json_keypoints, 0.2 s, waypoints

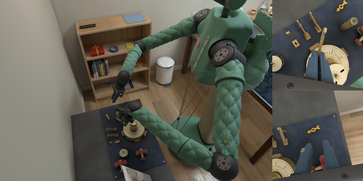R 749 173 169, 42 13 -90, 29 -96 0, 22. L 667 364 153, 34 -19 -92, -49 -87 0, 3. Camera 564 1054 1136, 2 -71 -71, -100 1 -3
{"right": {"points": [698.4, 158.2, 276.3, 743.0, 193.3, 168.5, 755.0, 153.3, 168.5]}, "left": {"points": [625.9, 386.5, 263.8, 661.0, 353.9, 153.2, 672.2, 373.7, 153.2]}}

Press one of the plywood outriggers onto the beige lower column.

{"right": {"points": [698.5, 158.2, 276.3, 743.1, 193.3, 168.5, 755.1, 153.3, 168.5]}, "left": {"points": [613.8, 378.0, 277.0, 638.4, 336.9, 166.5, 652.9, 350.6, 166.4]}}
